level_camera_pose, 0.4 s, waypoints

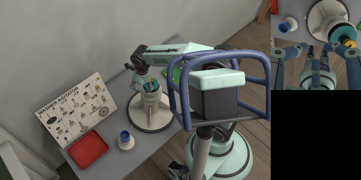R -18 1081 671, -1 100 0, 92 1 39, 39, tips 0 -28 147, 24 14 147, -23 14 147. Base. Camera 1463, -4 85 52, 100 5 0
R496770418499600500592501539039t500500500i500500500m500500500 B500500500

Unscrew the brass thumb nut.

R504765431499600501593501464039
